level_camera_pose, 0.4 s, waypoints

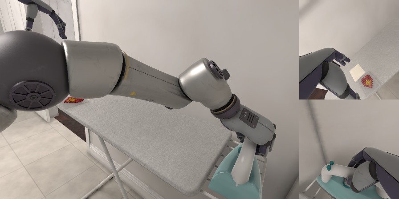R 292 269 374, 33 84 42, 79 0 -61, 7, tips 16 41 135, 24 70 137, 5 59 138, -12 56 131. L -408 52 706, 0 100 0, -74 0 -67, 106, tips 17 12 136, 28 -115 137, 6 -116 138, -18 -116 134. Camera 1246, 3 40 92, 100 -7 0
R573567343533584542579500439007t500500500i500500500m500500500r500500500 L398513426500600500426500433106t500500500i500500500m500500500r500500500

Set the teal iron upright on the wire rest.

R573567343533584542579500439000t502509497i500494498m500497498
